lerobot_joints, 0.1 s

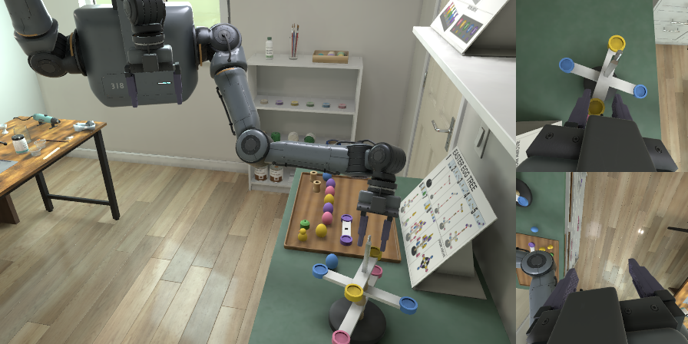R joints 149 3 -108 112 -50 49 -153, 316 56 522, 0 0 -100, 0 -100 0, 94. L joints 43 5 65 73 -32 -99 -58, 571 533 213, 44 -27 -86, -53 -85 0, 41. Torso joints 687. Base. Camera 1252 144 816, -87 14 -48, 17 99 -1
{"right_j1.pos": 149.4, "right_j2.pos": 3.4, "right_j3.pos": -107.9, "right_j4.pos": 111.9, "right_j5.pos": -50.0, "right_j6.pos": 49.2, "right_j7.pos": -152.8, "right_grip.pos": 100, "left_j1.pos": 42.6, "left_j2.pos": 4.6, "left_j3.pos": 64.7, "left_j4.pos": 73.2, "left_j5.pos": -32.2, "left_j6.pos": -99.5, "left_j7.pos": -58.3, "left_grip.pos": 44, "t1.pos": 687.0, "forward.pos": 0.0, "left.pos": 0.0, "turn_left.pos": 0.0}

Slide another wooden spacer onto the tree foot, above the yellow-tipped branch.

{"right_j1.pos": 149.4, "right_j2.pos": 3.4, "right_j3.pos": -107.9, "right_j4.pos": 111.9, "right_j5.pos": -50.0, "right_j6.pos": 49.2, "right_j7.pos": -152.8, "right_grip.pos": 100, "left_j1.pos": 39.6, "left_j2.pos": 2.6, "left_j3.pos": 63.8, "left_j4.pos": 79.9, "left_j5.pos": -29.5, "left_j6.pos": -98.6, "left_j7.pos": -52.9, "left_grip.pos": 44, "t1.pos": 687.0, "forward.pos": 0.1, "left.pos": 0.0, "turn_left.pos": 0.0}
